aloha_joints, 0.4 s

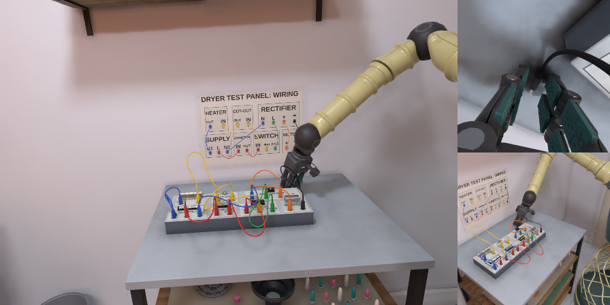R joints 125 45 34 117 -110 -52 -84, 736 -298 27, 39 -14 -91, 35 94 0, 25. Torso joints 530. Camera 176 597 499, 66 -68 -30, -73 -68 -6
[2.183, 0.780, 0.594, 2.048, -1.913, -0.915, -1.464, 0.22, 0.530]

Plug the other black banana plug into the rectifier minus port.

[2.177, 0.779, 0.592, 2.045, -1.912, -0.908, -1.464, 0.13, 0.530]
